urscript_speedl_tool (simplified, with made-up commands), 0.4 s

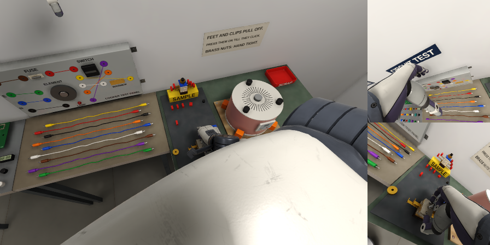R 78 689 290, -3 100 -1, -27 1 96, 24, tips 16 21 107, 17 73 107, 7 45 63, -10 42 56, -22 41 51. L -292 202 429, 0 100 0, 56 0 -83, 96, tips 15 12 123, 21 -106 124, 4 -106 125, -13 -107 122, -28 -104 102. Base. Head -34 60. Camera 1524, 0 87 50, 100 0 0

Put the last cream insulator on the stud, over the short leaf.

right: speedl(in_tool([-0.002, 0.002, -0.017, 0.00, 0.00, 0.00]), a=5)
right: rq_move(187)
right: set_thumb([-0.002, -0.003, 0.000])
right: set_index([-0.001, 0.003, 0.000])
right: set_middle([0.000, 0.000, 0.000])
right: set_ring([0.000, 0.000, 0.000])
right: set_little([0.000, 0.000, 0.000])
left: speedl(in_tool([0.000, 0.000, 0.000, 0.00, 0.00, 0.00]), a=5)
left: rq_move(0)
left: set_thumb([0.000, 0.000, 0.000])
left: set_index([0.000, 0.000, 0.000])
left: set_middle([0.000, 0.000, 0.000])
left: set_ring([0.000, 0.000, 0.000])
left: set_little([0.000, 0.000, 0.000])
set_base([0.000, 0.000, 0.000])
set_head([0.00, 0.00])
